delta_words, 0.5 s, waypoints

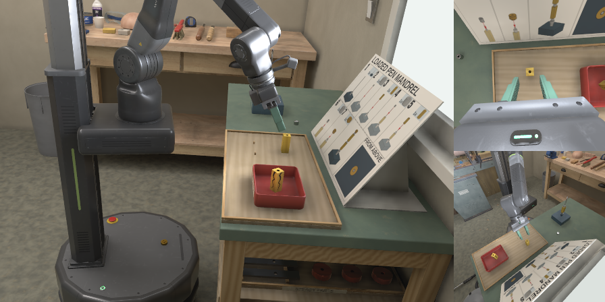R 169 411 1025, 45 89 1, 2 0 -100, 43. Camera 1346, 3 44 90, 100 -6 0

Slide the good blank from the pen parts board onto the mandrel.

R right 27 down 51 near 1 cw 1
